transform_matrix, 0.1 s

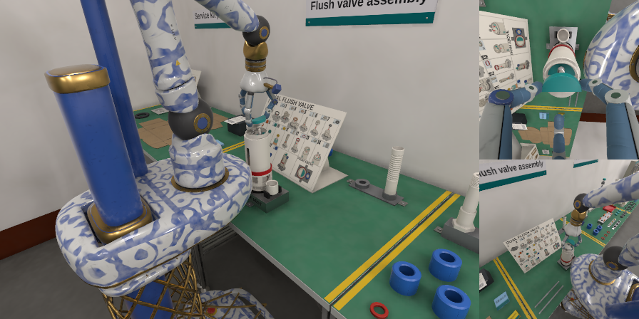R 303 46 300, 4 16 -99, -87 49 4, 69, tips 0 -36 146, 38 22 148, -41 23 147. Base. Camera -251 -637 593, 51 73 -45, 79 -61 -8
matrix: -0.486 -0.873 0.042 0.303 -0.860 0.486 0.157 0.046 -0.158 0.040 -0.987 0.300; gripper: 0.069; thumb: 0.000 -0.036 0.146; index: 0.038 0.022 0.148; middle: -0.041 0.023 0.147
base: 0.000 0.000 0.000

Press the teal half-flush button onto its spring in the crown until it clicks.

matrix: -0.525 -0.850 0.039 0.305 -0.839 0.524 0.149 0.048 -0.147 0.046 -0.988 0.297; gripper: 0.054; thumb: 0.000 -0.024 0.143; index: 0.027 0.006 0.144
